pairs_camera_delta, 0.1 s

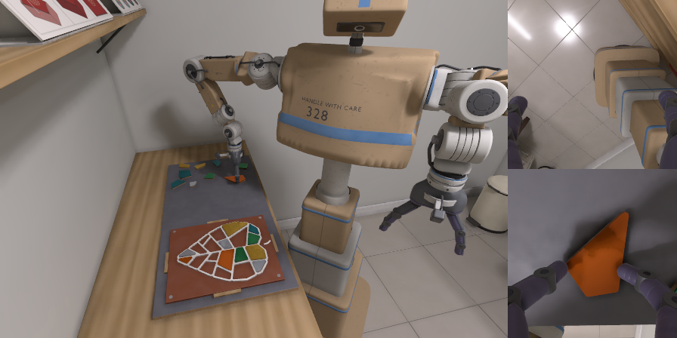R -79 37 1256, 3 84 55, -14 -54 83, 49, tips 0 -33 146, 0 33 146. L 369 151 606, 3 84 55, -87 -24 42, 126, tips 0 75 146, 0 -74 147. Base. Camera 753, -3 -84 -55

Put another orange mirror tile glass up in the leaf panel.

R: position x=+0 y=+0 z=+0 grip=-9 thumb thumb_x=+0 thumb_y=+5 thumb_z=+0 index index_x=+0 index_y=-5 index_z=+0 | L: position x=+0 y=+0 z=+0 rotation rx=+0.0 ry=+0.0 rz=+0.1 | base forward=+0 left=+0 turn_left=+0.0
